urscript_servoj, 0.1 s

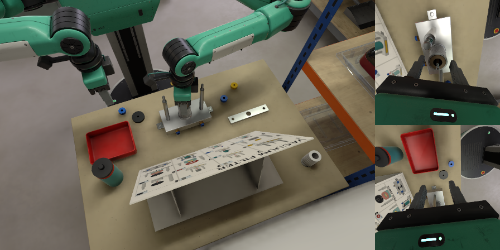R joints 109 36 -97 121 -74 86 -7, 453 -102 215, 0 0 -100, -100 -1 0, 52. L joints 82 36 -84 116 -96 94 150, 494 108 103, 0 0 -100, -94 33 0, 58. Torso joints 593. Base. Camera 888 -3 745, -44 13 -89, 34 94 -3
servoj([1.9111, 0.6222, -1.6848, 2.1067, -1.2939, 1.5082, -0.1200]) # right
rq_move(135) # right
servoj([1.4290, 0.6225, -1.4620, 2.0247, -1.6694, 1.6442, 2.6224]) # left
rq_move(120) # left
set_torso([0.593])
set_base([0.000, 0.000, 0.0000])

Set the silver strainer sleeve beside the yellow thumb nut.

servoj([1.4088, 0.6234, -1.4744, 2.0234, -1.6964, 1.6273, 2.6195]) # left
set_base([0.000, 0.000, 0.0001])
